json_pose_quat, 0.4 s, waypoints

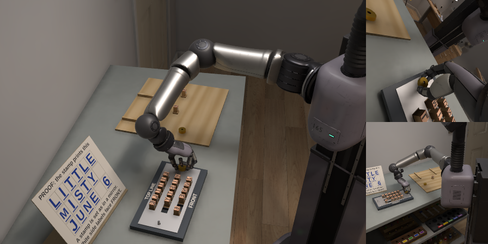R 392 -290 36, 0 0 -100, -85 52 0, 19, tips 12 25 104, 20 56 105, 5 56 105, -8 34 52. Base. Camera 1001 449 935, -51 -61 -61, -77 64 0
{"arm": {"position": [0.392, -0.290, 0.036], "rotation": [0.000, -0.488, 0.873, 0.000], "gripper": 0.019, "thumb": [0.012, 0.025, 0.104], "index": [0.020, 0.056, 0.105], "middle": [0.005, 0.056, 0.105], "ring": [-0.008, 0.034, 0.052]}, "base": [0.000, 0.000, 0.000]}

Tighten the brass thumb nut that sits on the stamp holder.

{"arm": {"position": [0.390, -0.292, 0.036], "rotation": [-0.001, 0.004, 1.000, 0.000], "gripper": 0.004, "thumb": [0.014, 0.035, 0.100], "index": [0.019, 0.048, 0.103], "middle": [0.005, 0.050, 0.103], "ring": [-0.008, 0.035, 0.049]}}
